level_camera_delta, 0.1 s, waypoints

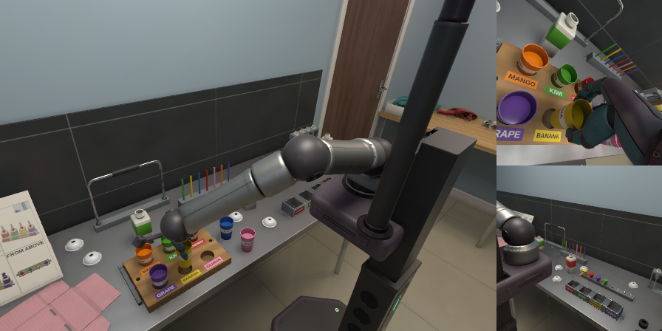R -168 701 637, 17 98 6, -34 0 94, 45, tips 15 15 124, 24 75 126, 6 75 125, -10 43 57, -22 42 52. Base. Camera 828, 3 52 86, 100 -5 0

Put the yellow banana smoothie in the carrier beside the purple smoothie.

R498512499500500500485t500508500i500496500m500497500r500499501l501499501 B500501500
